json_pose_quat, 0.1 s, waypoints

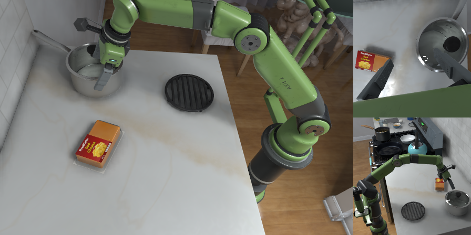R 599 -168 1069, 38 -9 -92, 12 -98 14, 104. Camera 495 386 1595, -16 -59 -79, -99 8 14
{"arm": {"position": [0.599, -0.168, 1.069], "rotation": [0.059, 0.977, 0.071, 0.191], "gripper": 0.104}}

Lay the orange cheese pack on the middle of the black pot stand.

{"arm": {"position": [0.594, -0.147, 1.065], "rotation": [0.053, 0.974, 0.147, 0.163]}}
